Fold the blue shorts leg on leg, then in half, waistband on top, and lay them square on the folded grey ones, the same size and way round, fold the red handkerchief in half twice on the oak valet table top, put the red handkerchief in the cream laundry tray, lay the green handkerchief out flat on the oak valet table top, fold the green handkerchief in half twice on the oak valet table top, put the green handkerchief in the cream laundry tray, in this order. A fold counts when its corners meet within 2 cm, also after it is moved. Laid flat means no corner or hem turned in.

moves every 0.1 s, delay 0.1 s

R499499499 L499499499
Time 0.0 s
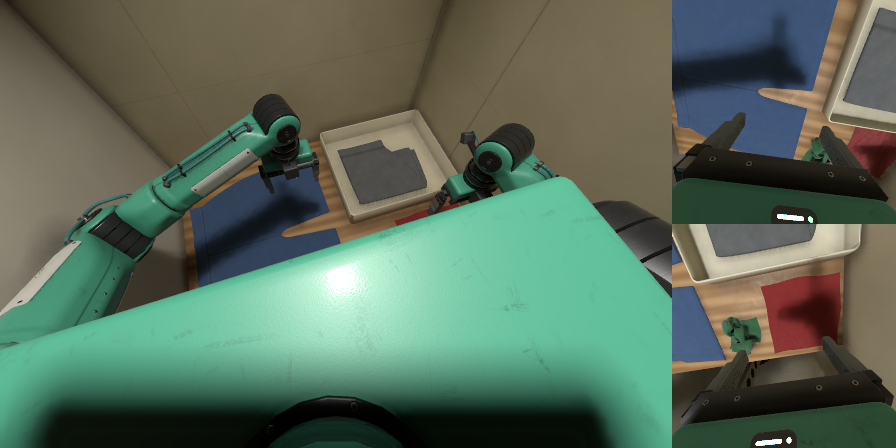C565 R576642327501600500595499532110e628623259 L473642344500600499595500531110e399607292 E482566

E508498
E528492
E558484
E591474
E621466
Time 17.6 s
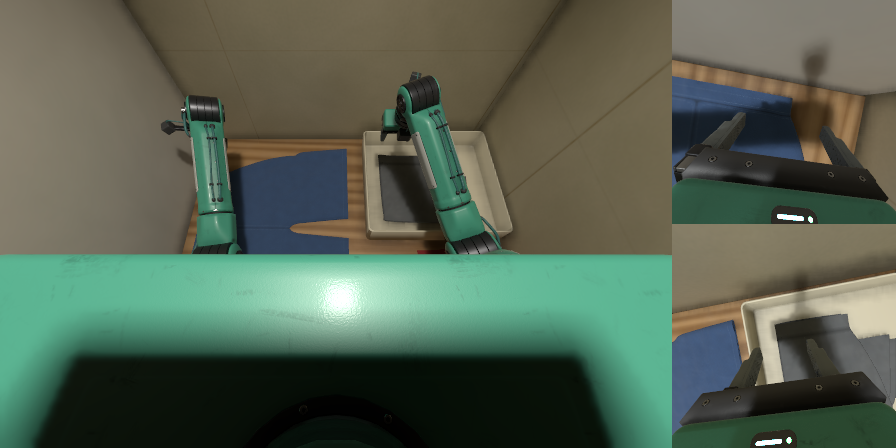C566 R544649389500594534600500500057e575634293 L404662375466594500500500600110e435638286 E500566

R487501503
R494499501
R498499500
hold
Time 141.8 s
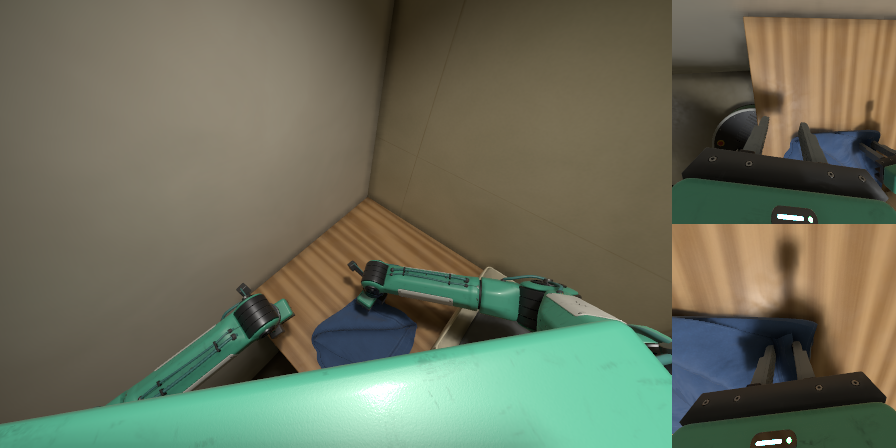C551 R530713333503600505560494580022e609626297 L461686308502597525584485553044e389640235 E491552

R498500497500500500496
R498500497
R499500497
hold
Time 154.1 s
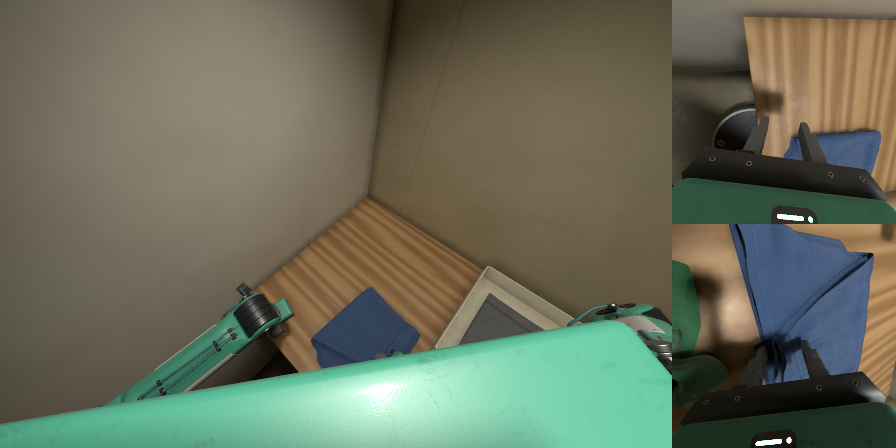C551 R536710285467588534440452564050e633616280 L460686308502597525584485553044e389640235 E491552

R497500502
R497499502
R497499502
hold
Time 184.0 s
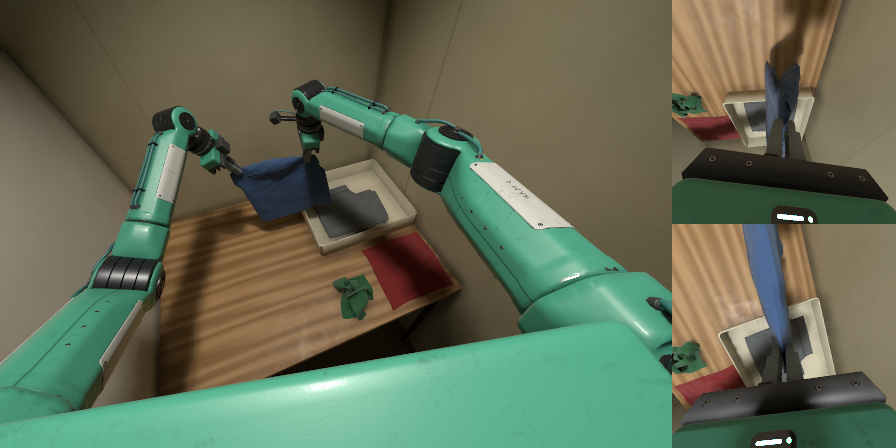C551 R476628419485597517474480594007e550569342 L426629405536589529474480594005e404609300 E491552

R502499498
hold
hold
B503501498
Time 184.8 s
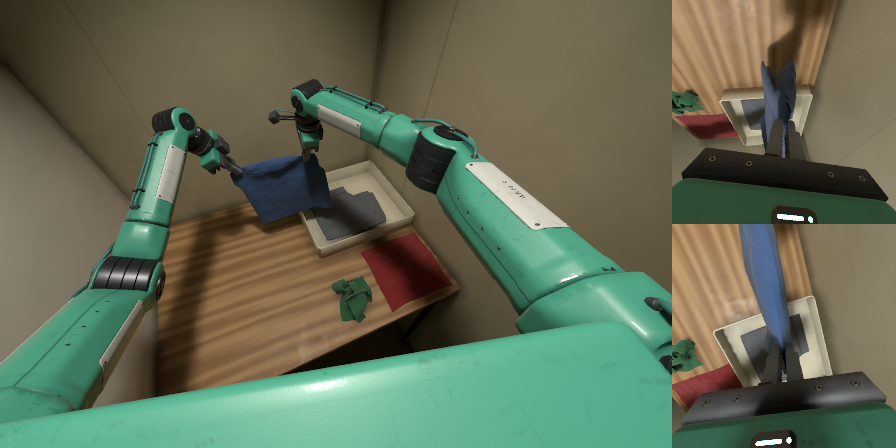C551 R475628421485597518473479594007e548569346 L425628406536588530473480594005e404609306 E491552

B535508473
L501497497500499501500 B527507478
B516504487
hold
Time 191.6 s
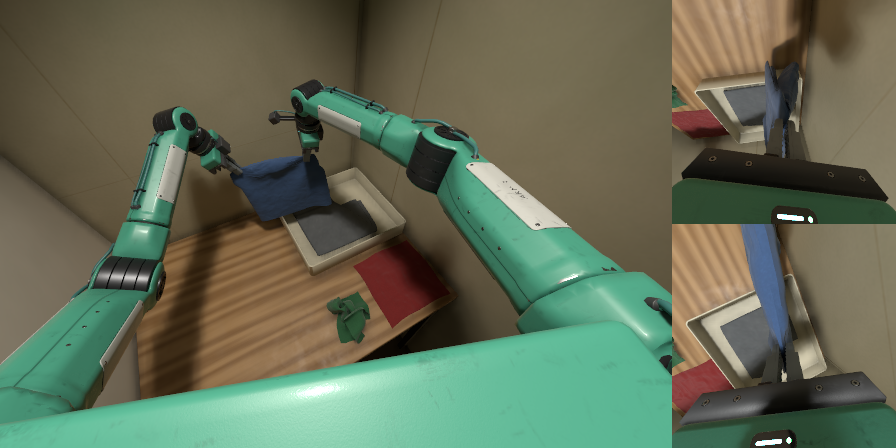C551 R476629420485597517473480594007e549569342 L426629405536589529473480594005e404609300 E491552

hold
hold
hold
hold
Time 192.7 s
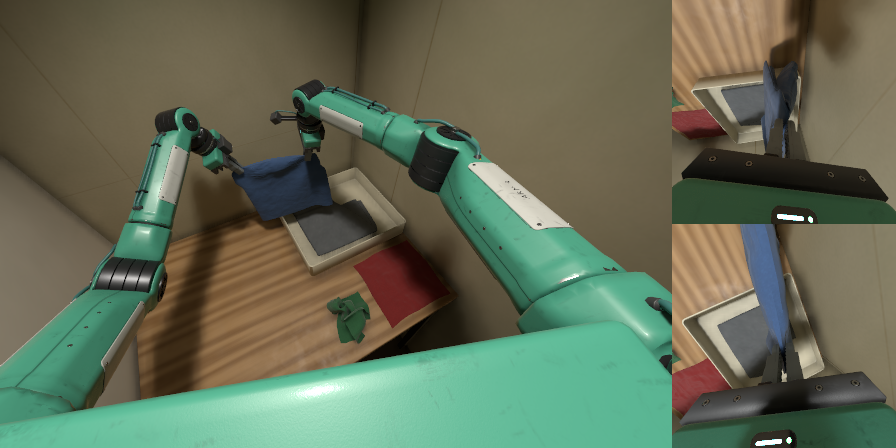C551 R477629421485597519472477593007e550569342 L427629406535588532472477593005e405610300 E491552

R515496512508497501500 L518495507508497503500
R514496512509497502500 L518496508508496503500
R514497512509497502500 L517497508509496503500
R514497512508497502500 L517497508509497502500
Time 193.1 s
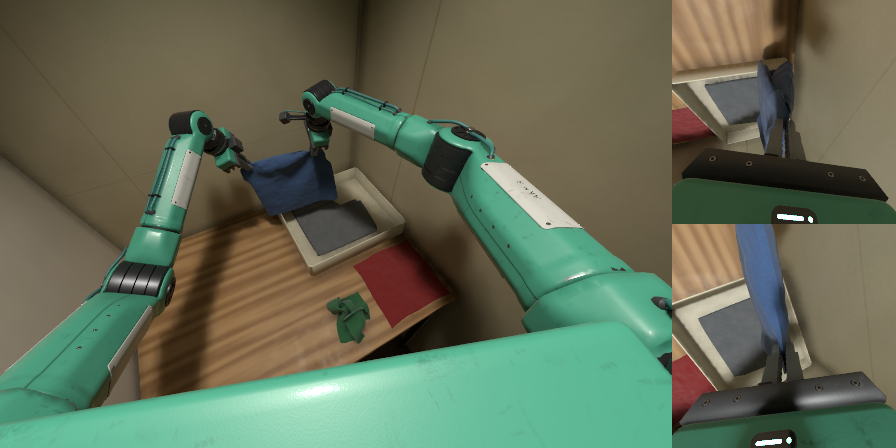C551 R482627426482594529469466589007e557570343 L434627410530586542469467589005e408613299 E491552

R512498512508497502500 L516497507508497503500
R512498512509497502500 L516498507508497503500
R512499511509497502500 L515498507508497503500
R513499511508497502500 L514499506508497503500
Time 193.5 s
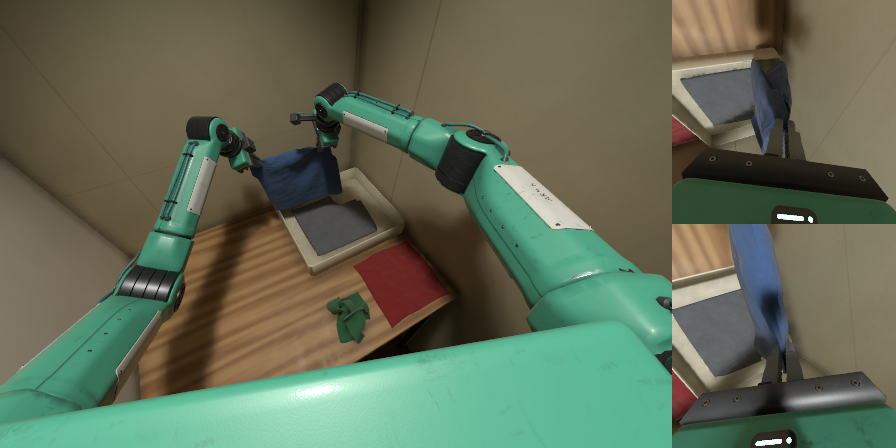C551 R487627432478589539467455583007e564571343 L440627414524581553467455583005e412616298 E491552

R512499511508497503500 L513499506508497504500
R511498510509497503500 L513499505508496504500
R511499510509497503500 L513499506509496504500
R511499511508498503500 L513499506509497504500
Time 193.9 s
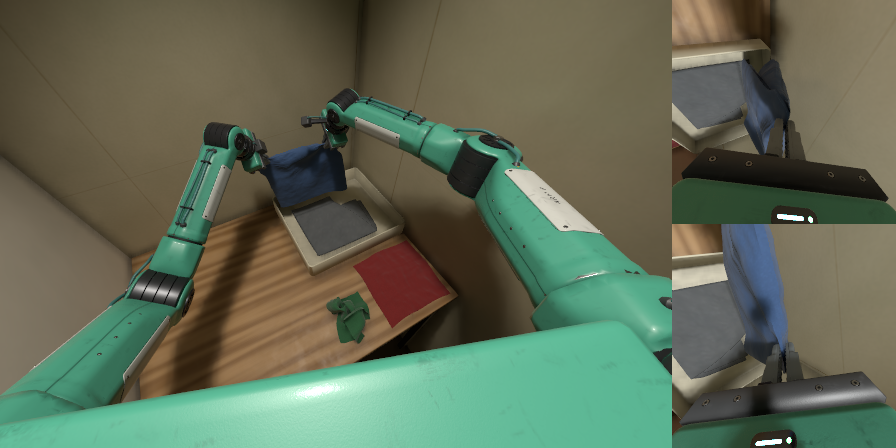C551 R492627438472582550465443574007e572574342 L447627417516575564465443575005e417620297 E491552

R510499511508498504500 L513499506508497504500
R510499511508497503500 L513500507508497504500e509501502
R511500512509497503500 L513500507508496504500
R510500513509497503500e502506498 L512500508508496504500
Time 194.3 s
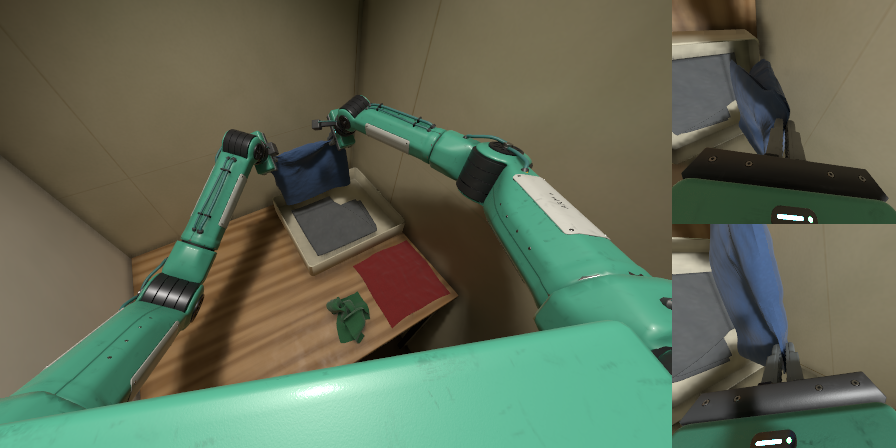C551 R497628444467575557465434566007e576577341 L452628421509568573466433566005e420621296 E491552

R510502514508498503500e498505499 L512502509507497504500
R510502515508498503500 L512503510507497504500
R508507515507498503500 L510507510507496504500
R506510514506498502500 L509511510505497503500
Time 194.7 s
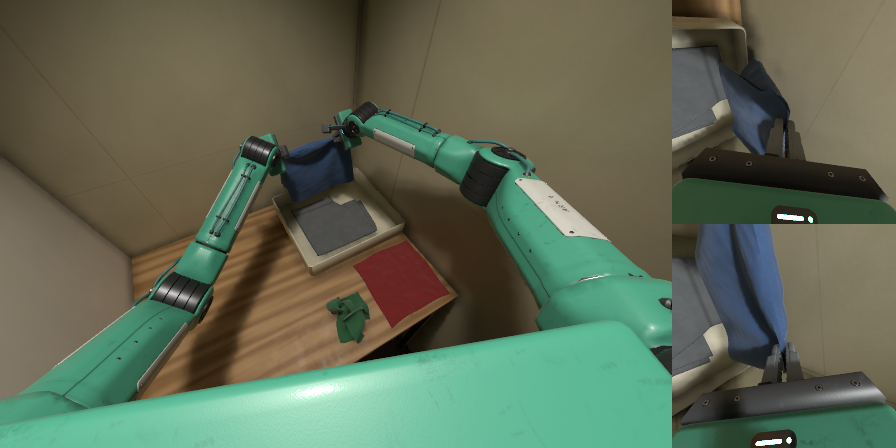C551 R501629451461566564466425557007e576580340 L457629425502560580467425557005e426622297 E491552

R502515511504499502500 L504515508504498502500
R499516508503499501500 L500517506
R497516503 L497517503
R498514501 L497515502
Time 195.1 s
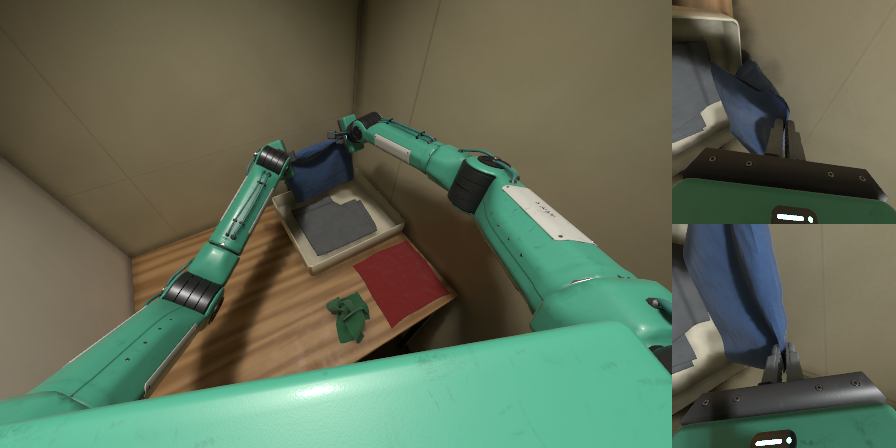C551 R502636456459562566467422553007e571583339 L459636429498557582467422553004e429622297 E491552

R499511499 L498512501
R499508498 L499508499e501497503
L499503499e499496503
R500499497 L499500498
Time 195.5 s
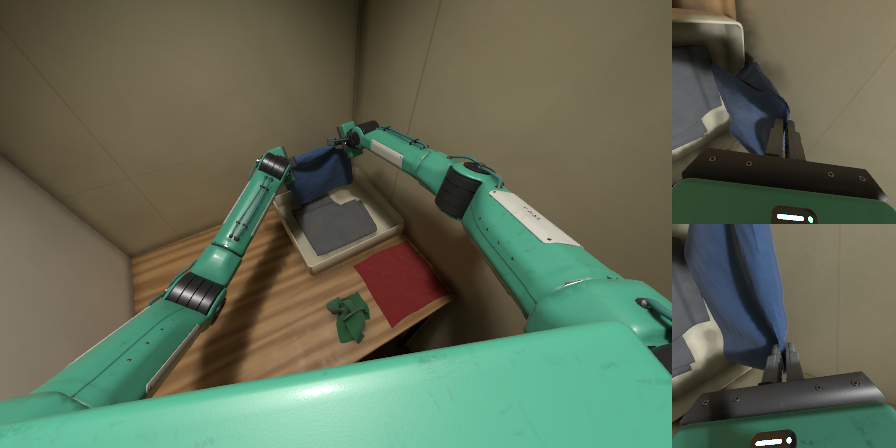C551 R501642457459562566467422553007e566586339 L458642430498557582467422553004e429623297 E491552

hold
hold
hold
hold
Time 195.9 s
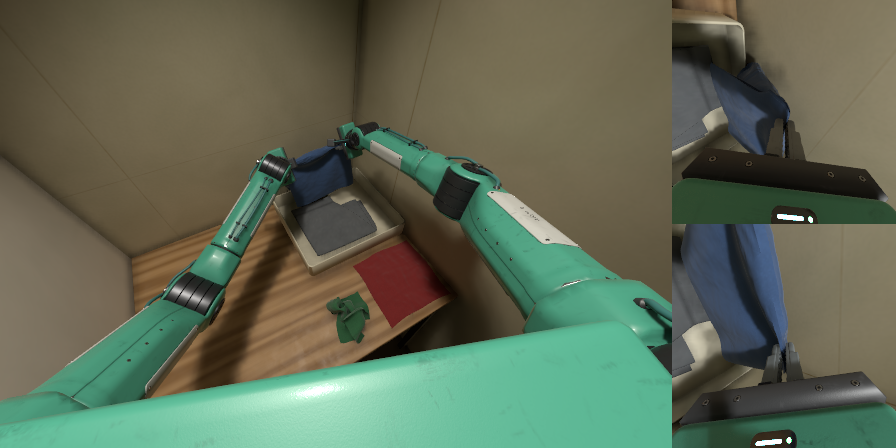C551 R501642457459562566467422553007e565586339 L458642430498557582467422553004e429623297 E491552

R499496496
R498496495 L499498498
R499496495
L499498498
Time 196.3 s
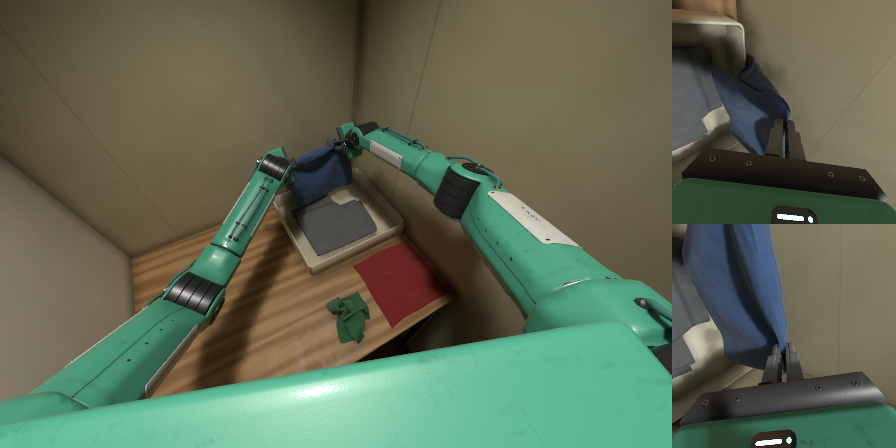C551 R500642456458562566467422553007e566586339 L458642430498557582467422553004e429623297 E491552

hold
hold
hold
hold
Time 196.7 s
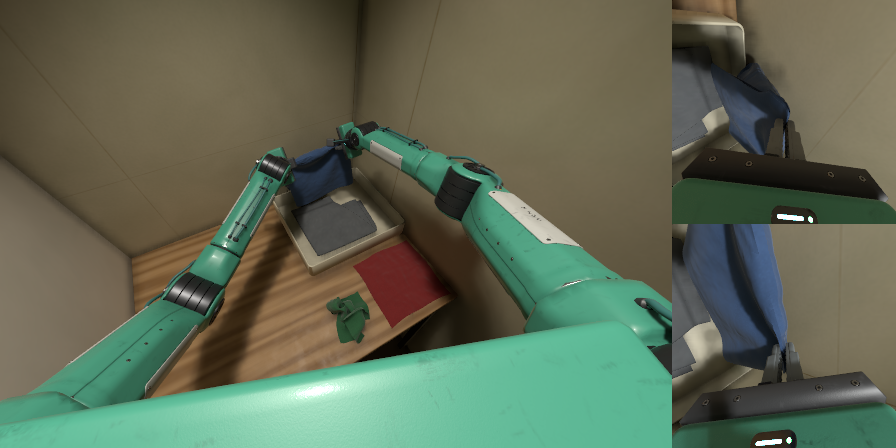C551 R501642456459562566467422553007e566586339 L458642430498557582467422553004e429623297 E491552

hold
hold
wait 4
R501501495500501500500 L501500496500499500500
R502506493499501499500 L502503494499499500500
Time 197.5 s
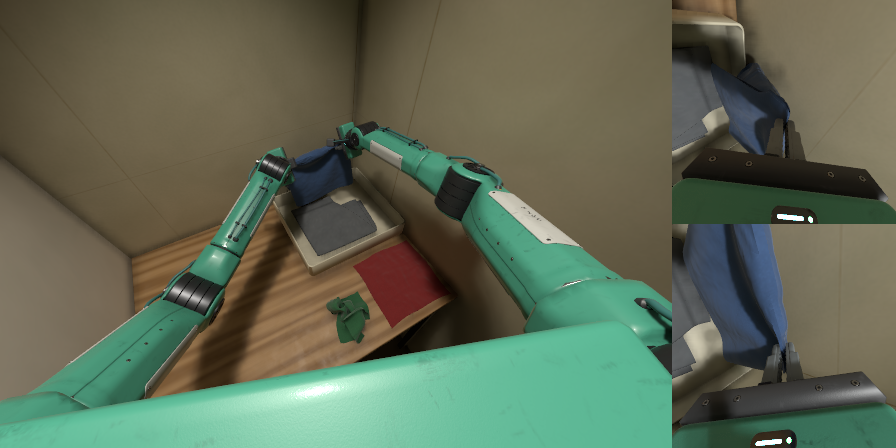C551 R501642456459562566467422553007e566586339 L458642430498557582467422553004e429623297 E491552

R504510491498501499500 L504505491498499499500
R505512489497501498500 L504506490497499498500
R506514487496501498500 L505508488497499498500
R506513486496501497500 L506508487497499498500
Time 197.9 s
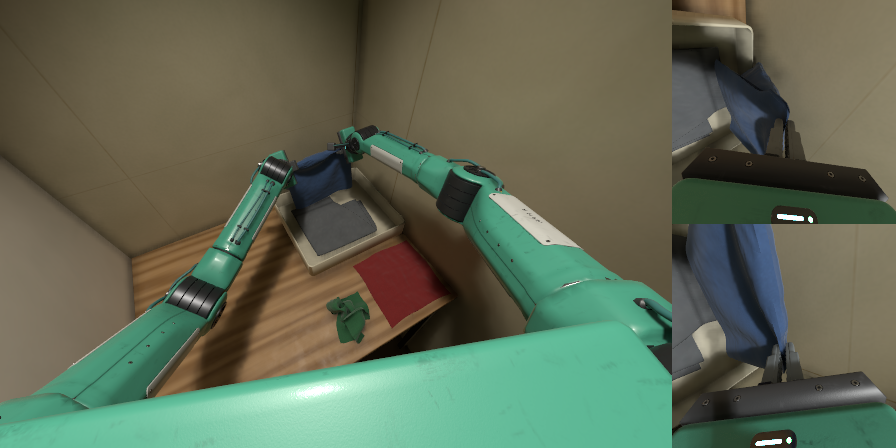C551 R502646454461565565467424556007e567588338 L459644427498559581465424555004e430624295 E491552

R507513485496501497500 L507509486496500497500
R507512484496500497500 L507509485496500497500
R508512483496500497500 L507510485496500497500
R508511483496500498500 L508511485495500497500e501503497
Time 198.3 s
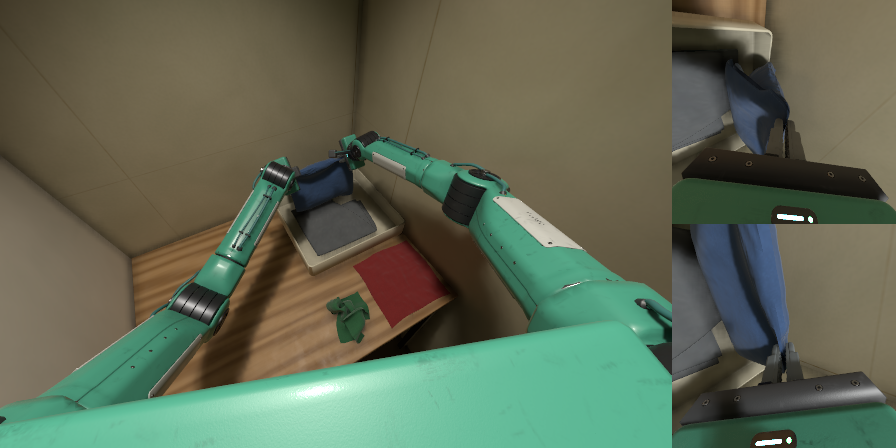C551 R505653449464570561464429561007e571589337 L462649422500564577462429559005e431627293 E491552

R508512484495500497500e503500500 L508511485495500497500e500502498
R508512485494500496500 L507512486495500497500
R506512484494500496500 L507513485494500496500
R507513484494500497500 L507513485494500496500
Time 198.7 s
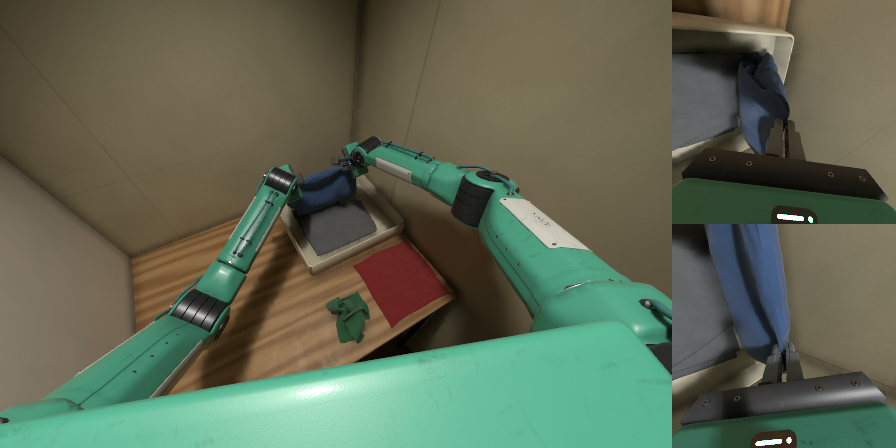C551 R509659443468577555461436566007e576590337 L466655416503570572459436564005e432630290 E491552

R507512485494500497500 L506511486494500496500
R506509488495500497500 L505509489496500497500
R504507490497500497500 L504507491497500498500
R503505492498500498500 L503506492497500498500
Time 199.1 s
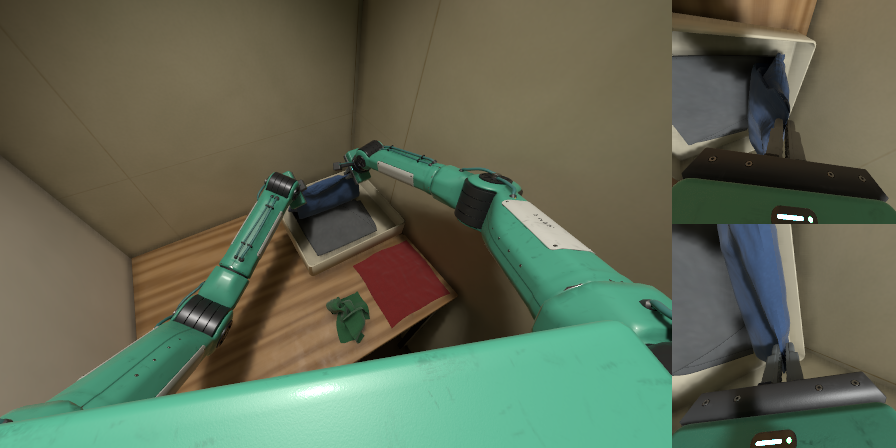C551 R511664438471582549458443571007e577591336 L469660411507574566456443569004e433632288 E491552

hold
R500499497499500500500 L499500498
hold
hold
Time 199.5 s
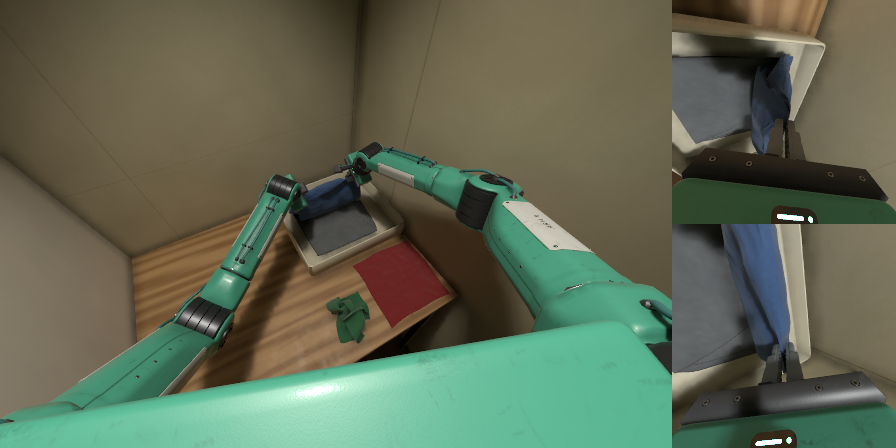C551 R512666437472583547457445572007e577591336 L469661410508576565455445570004e433632287 E491552

hold
hold
R500498499
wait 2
R500499499
hold
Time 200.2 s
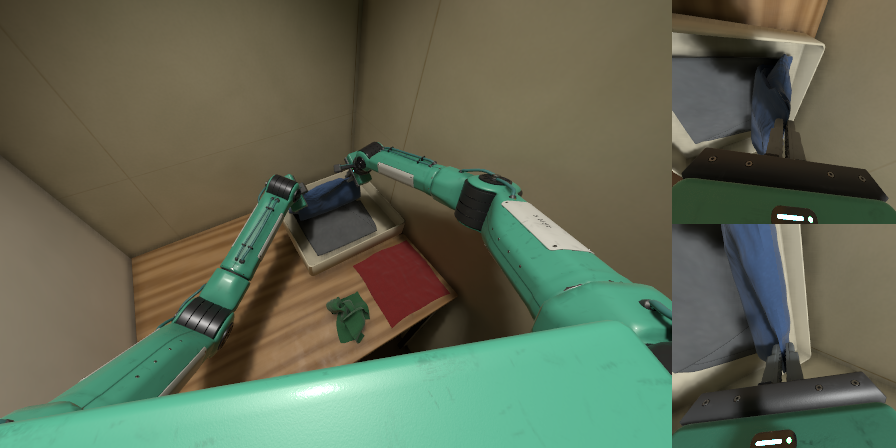C551 R512666437472584547457445572007e577591336 L469661410508576565455445570004e433632287 E491552

hold
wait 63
R501501494499500499500 L501502495499500499500
R504505490498500498500 L504506491498500499500
R506510487497500497500 L506511487497500498500
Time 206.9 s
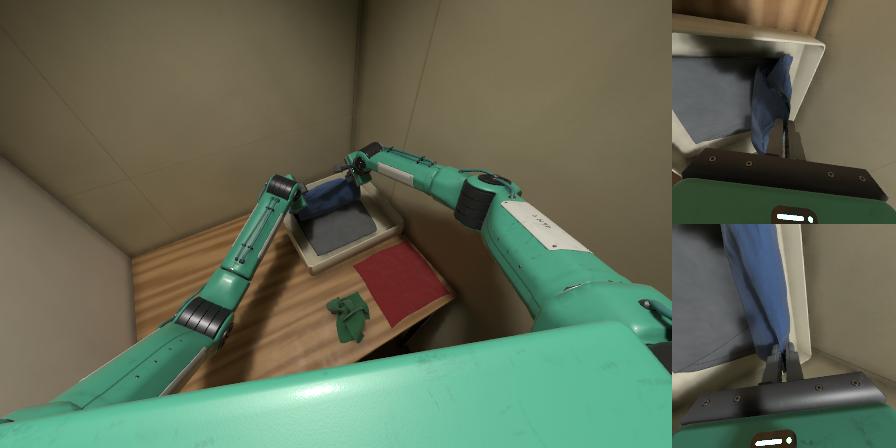C551 R512667436472584546457446572007e578591336 L470662409508576564455446571004e434633287 E491552

R507512486496500497500 L507512486496500497500
R507514484496500497500 L507514484495500497500
R508514483495501497500 L508515484495500497500e501503496
R508515483495501497500 L508516484495500497500
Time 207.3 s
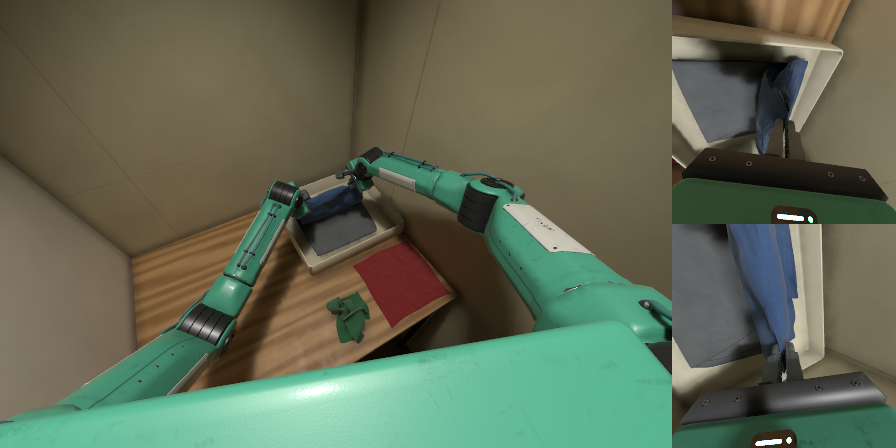C551 R515672431475587542455451575007e579593335 L472667405511579560453451573004e435634284 E491552

R508514484495500497500 L507516484495500497500
R508515484495500497500 L508516483495500497500
R508514484496500497500 L508515484496500497500
R508515484496500497500 L508515485496500497500
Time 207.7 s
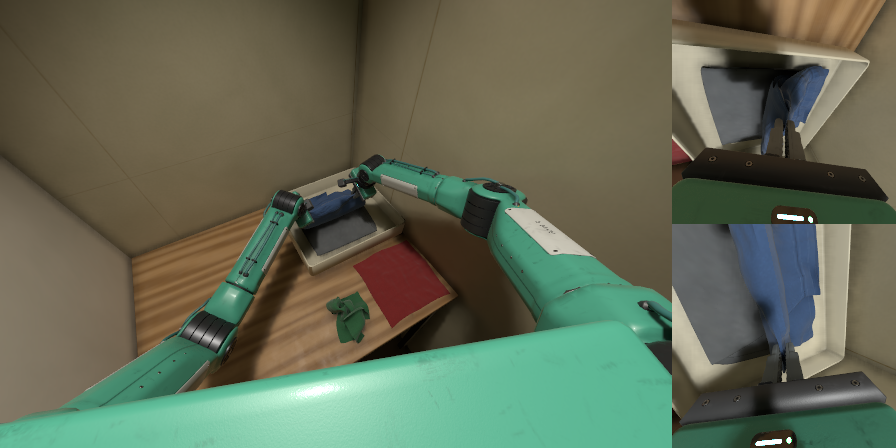C551 R519678425479591536454459578007e581595334 L476674398514583554451458577004e436637281 E491552

R507514485496500498500 L507516484496500497500
R507515485496500498500 L507516484496500497500
R507514486497500497500 L507516485496500498500
R507513487497500497500e497503499 L507515487497500498500
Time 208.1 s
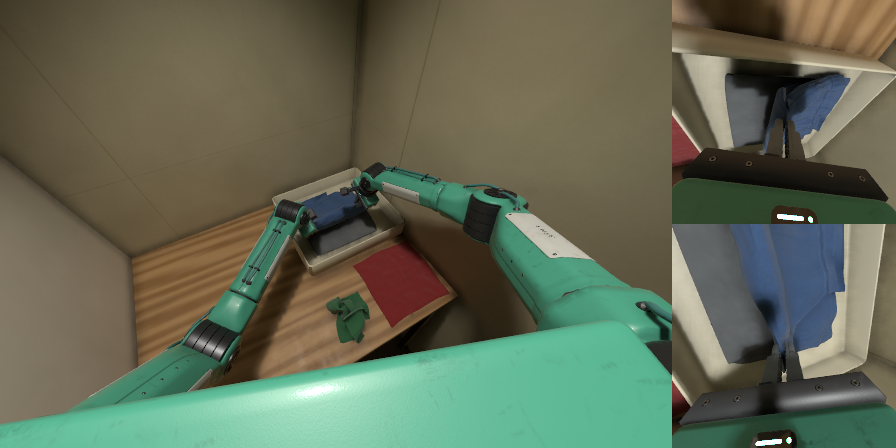C551 R522686419483594530452466581007e582598332 L479682392518585549449466579004e438640277 E491552

R505510488497500498500e496502500 L505512488497500498500
R504508491497500499500 L504510490
R503505493498500499500 L503507492498501499500
R502503495
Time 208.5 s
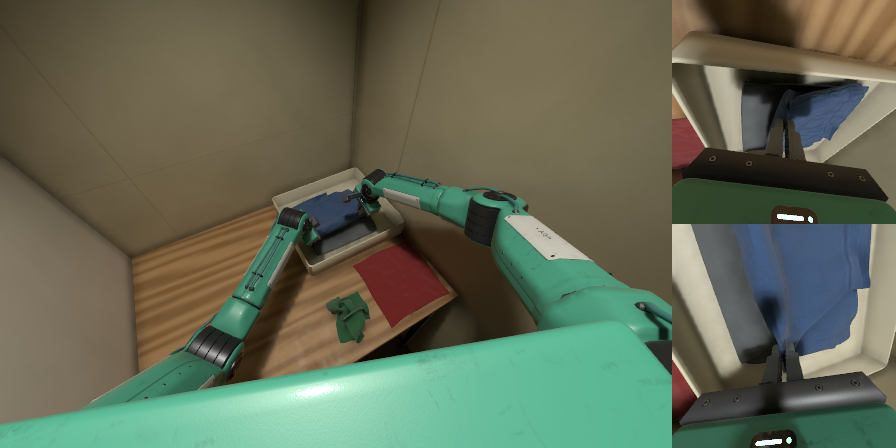C551 R524690415485595526451470582007e583598332 L482687388520587546449469580004e439641275 E491552

hold
L499499499
hold
hold
hold
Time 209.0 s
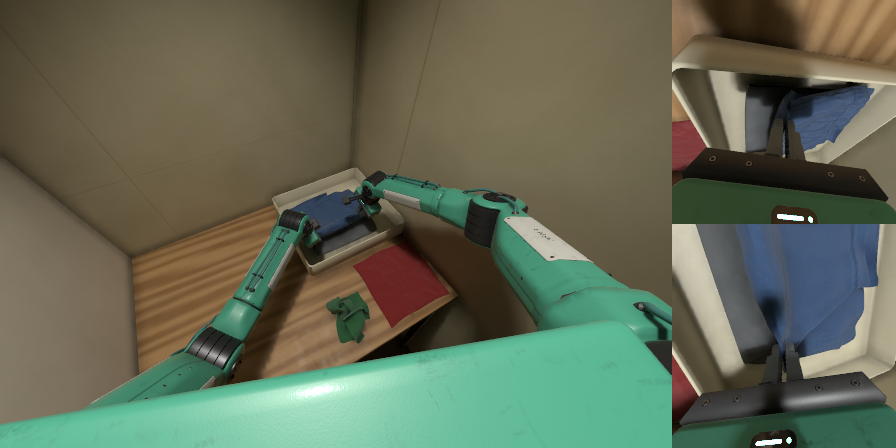C551 R525691414485596525451471582007e583599331 L482688387521587545449471581004e439641275 E491552

R501500497499500499500 L501501497499500499500
R502502496498500499500 L503503495498499498500
R504504494497500498500 L505506493497499498500
R505505492496500498500 L505507492497500497500e501499502
R505506491496500497500 L506508491496500497500e500499502
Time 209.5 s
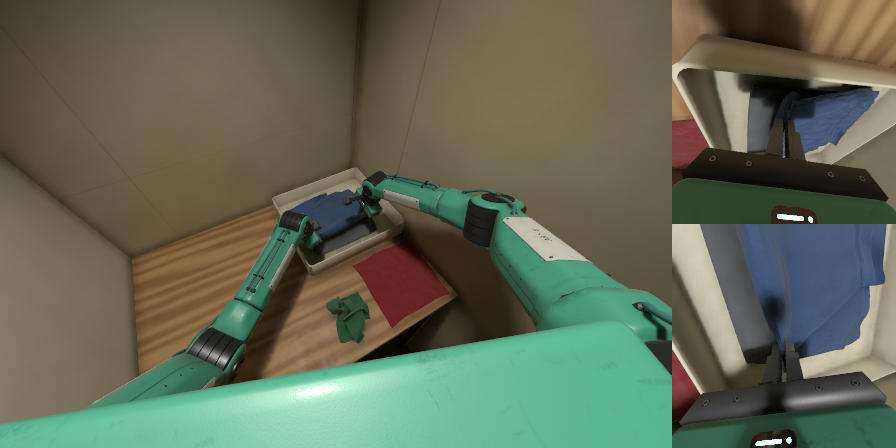C551 R526693413487596523451474583007e582599331 L483690386522588543448474581004e440641274 E491552

R505507491495500497500 L505509490495500496500
R504507491495500497500 L506509489495500496500
R504506490495500497500 L505508489495500496500
R504506490495500497500 L504507490495500497500
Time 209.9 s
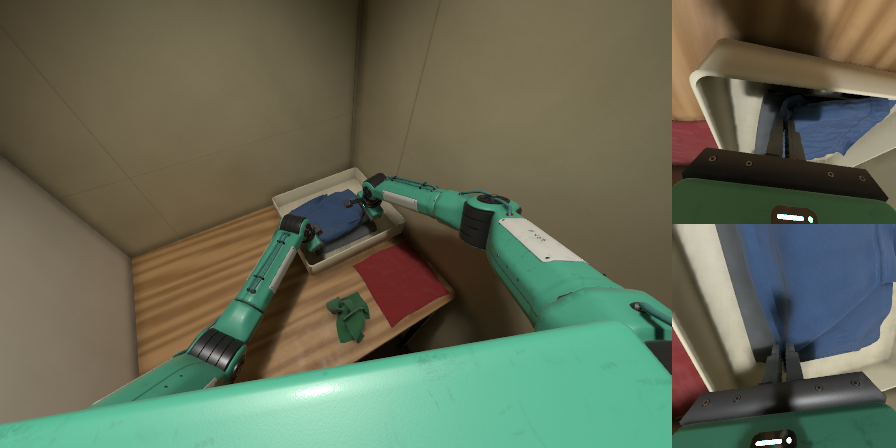C551 R528696410490598516450481584007e580600331 L486694382526589537447481583004e440641274 E491552

R504505492495500497500 L503506491495500498500
R503504493 L503505493496500498500
R502502495498500498500 L502503495
R502501496 L500501496499500499500
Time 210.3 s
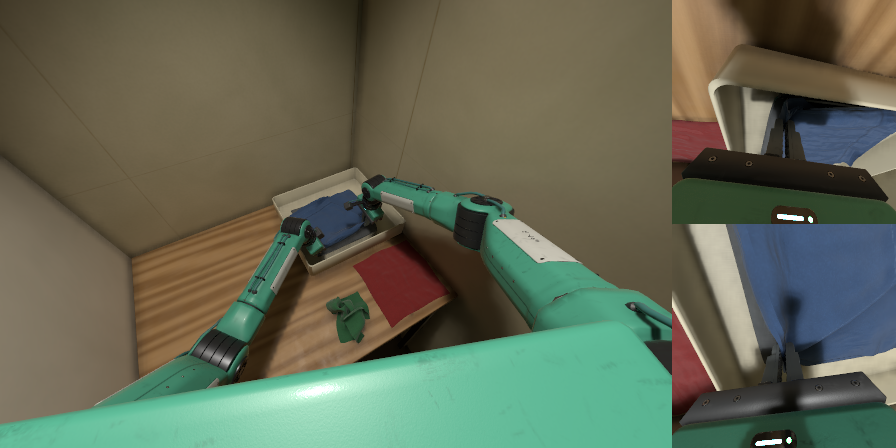C551 R530699407494599510449488585007e578601331 L488697379530590531446489584004e442641274 E491552

R499499497499500499500 L500500497
R500499498
hold
hold
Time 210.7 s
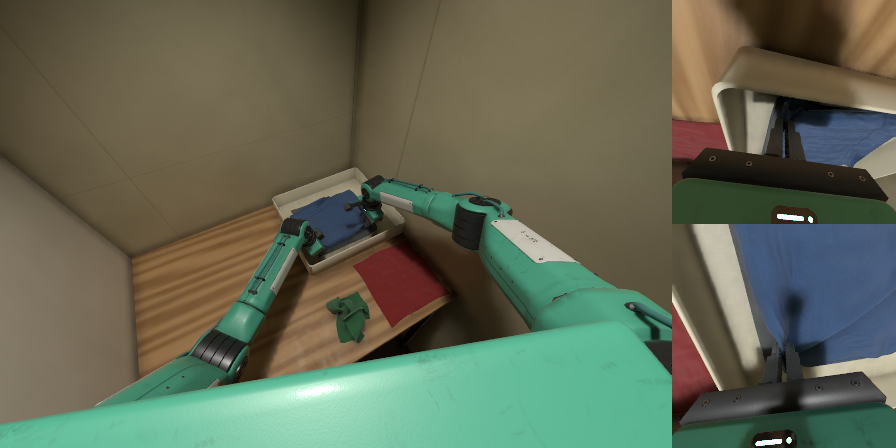C551 R530699407495600508449490586007e577601331 L488698379530590531446490584004e442641274 E491552

R501498496 L499499499499501500500
R503498495
R504498494
R502498495500500500509 L500498498500500500511
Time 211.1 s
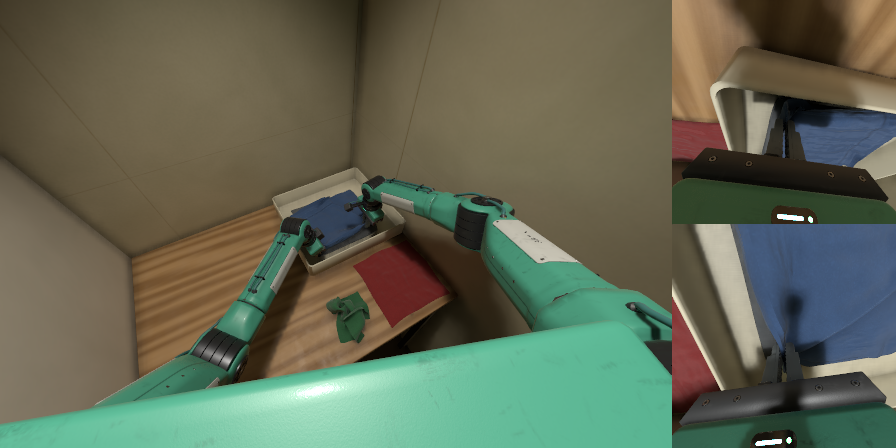C551 R531699406495600509449490585007e579601331 L488698379530591530447490584004e441641274 E491552

R502499494 L501498497
R502499494500500500512 L502499495500500500517
R503499493 L503499494
R503498493500500500504 L503499493500500500504
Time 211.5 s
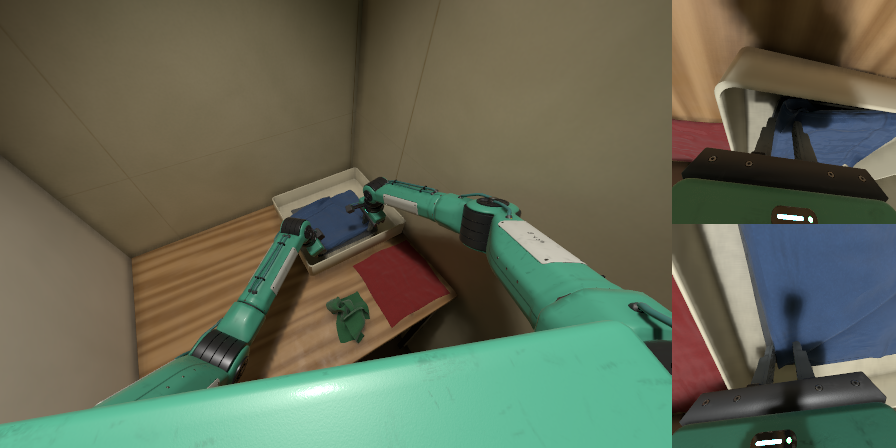C551 R532699404495599509449490586028e582601330 L489698378530591530447490584027e442642273 E491552

R502498493 L502498494
R502497494 L502497495
hold
R500498498 L500498498
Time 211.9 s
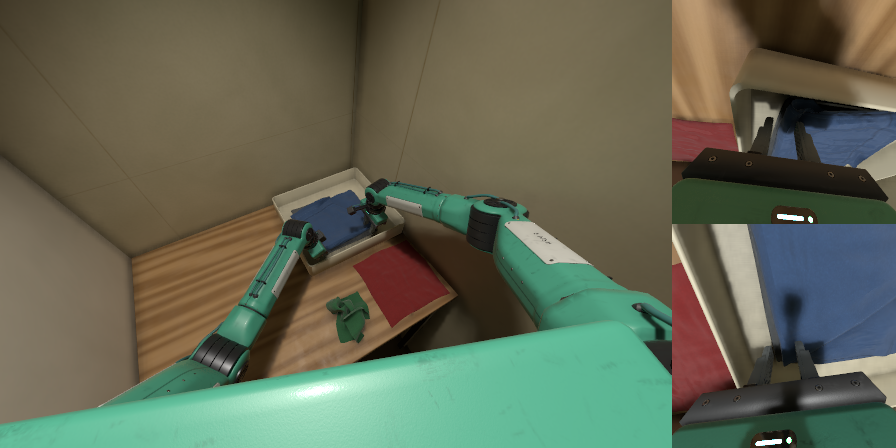C551 R533699402495599509449490586032e584601330 L490697376530591530447490584031e442642272 E491552

hold
hold
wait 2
R498492499 L498494498
R496484501499500499500 L497488498
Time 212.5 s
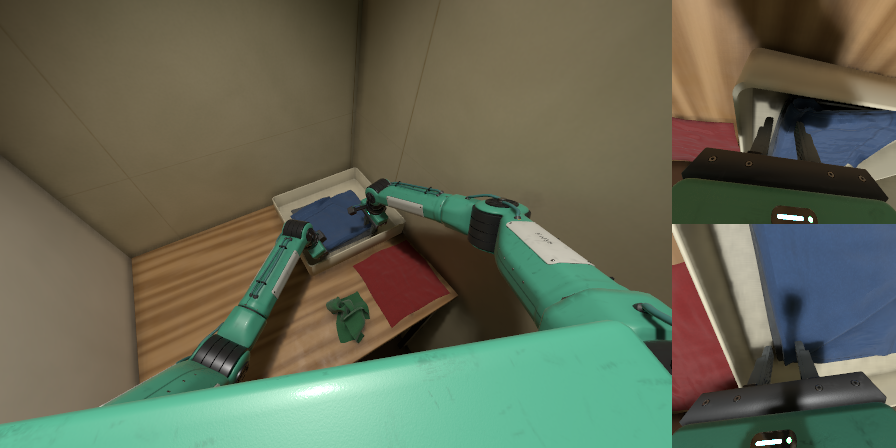C551 R533699402495600508449490586032e585601330 L490697376530591529447490584031e442643271 E491552

R494477504498501499500e492489508 L495481497501500500500
R491475508e489487509 L493477496
R488476513502500501500 L487475497502501502500
R486479516506499503500 L482476499502501505500
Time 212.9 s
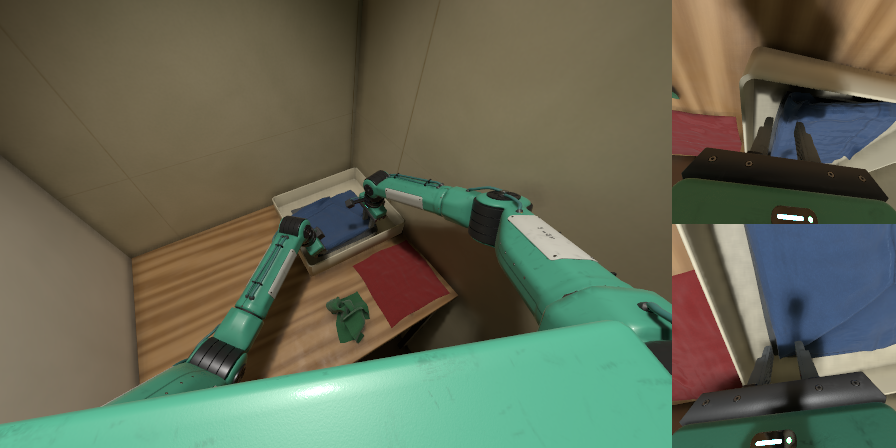C551 R530690405496600507450492586032e583596333 L487689375530590530447489584031e439643270 E491552

R486483518507500504500 L477477502502501506500e484497506
R486485519507500504500 L475478504502502505500e482495508
R484489521508500504500 L474482504502502505500e483495507
R484491523509500505500 L473485503502502505500
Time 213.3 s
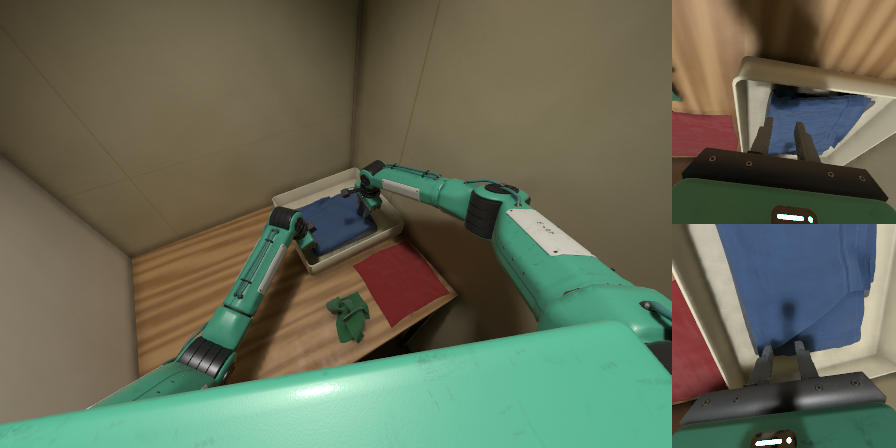C551 R525684412491598515450482585032e582595334 L479681376524591532450483585031e434643271 E491552

R484494522510500506500 L475488502502503505500
R486495522511500506500 L478490501503504504500
R486496521511500506500 L480492501503503504500
R487496521511500506500 L481494500503503503500
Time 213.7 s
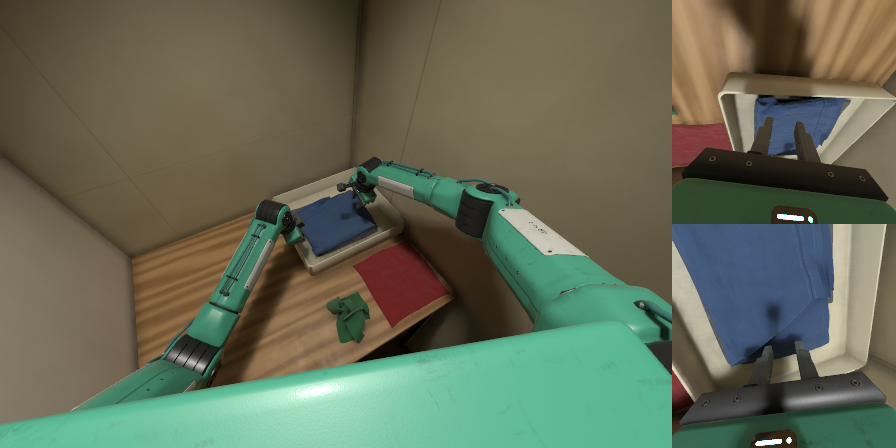C551 R518682423482594530452465581032e576596334 L468676377519592535455476586031e426642271 E491552

R488497518510500505500 L482495500503503503500
R489498515509500505500 L485496499502503503500
R491497512507500504500 L489497499501502502500
R495497509505500503500 L493498499501502502500
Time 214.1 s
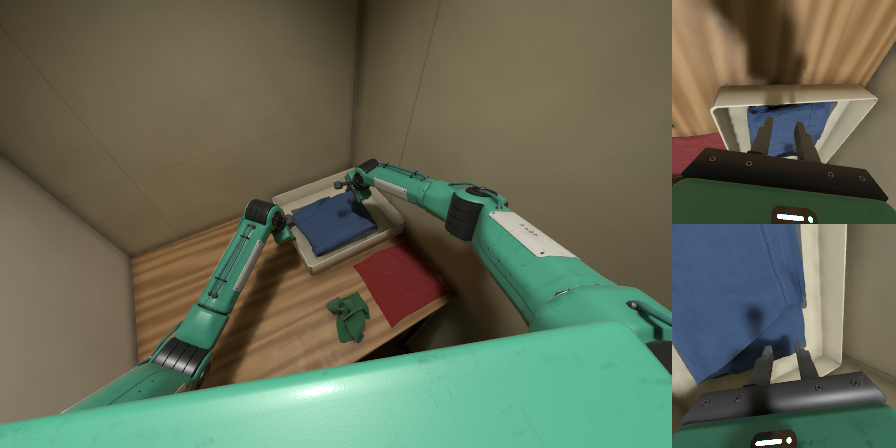C551 R513682431475587542456451575032e572598334 L462674378516591537460471587031e422641270 E491552

R497497504 L497499499501501501500
L499499499
R500498498501500500500
hold
